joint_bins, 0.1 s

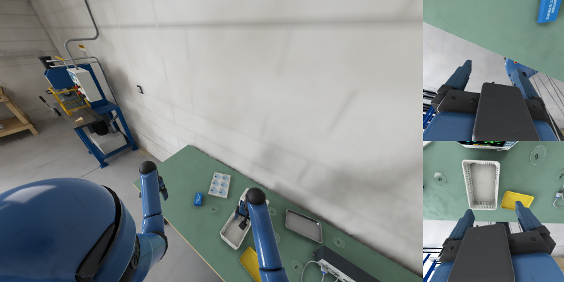R joints -31 16 96 0 -112 31, 462 11 1031, 0 0 -100, 0 -100 0, 94. L joints 44 13 100 0 -113 -44, 387 513 1031, 0 0 -100, 0 -100 0, 94. Torso joints 845. Base. Camera 110 40 1783, 71 34 -62, 43 -90 0

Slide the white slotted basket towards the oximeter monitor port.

128 128 128 128 128 128 255 128 128 128 128 128 128 255 128 129 130 128
